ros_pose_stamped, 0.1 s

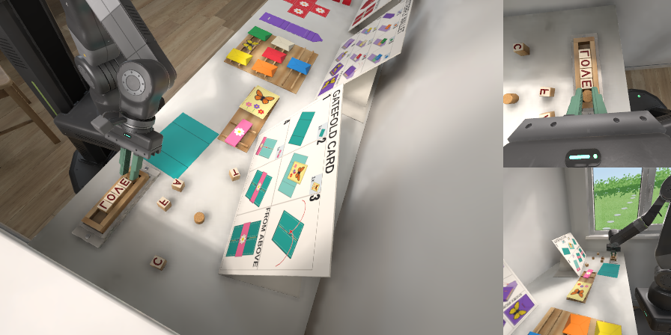R 307 -308 62, -9 -50 -86, -98 18 0, 17. Base. Camera 585 -544 622, 0 53 -85, 96 25 15
pose: {position: {x: 0.3070, y: -0.3081, z: 0.0623}, orientation: {x: 0.616, y: -0.742, z: 0.170, w: 0.205}}
gripper: {position: 0.0171}
base: {forward: 0.0000, left: 0.0000, turn_left: 0.000}

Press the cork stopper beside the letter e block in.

pose: {position: {x: 0.3070, y: -0.3081, z: 0.0623}, orientation: {x: 0.616, y: -0.742, z: 0.170, w: 0.204}}
gripper: {position: 0.0117}
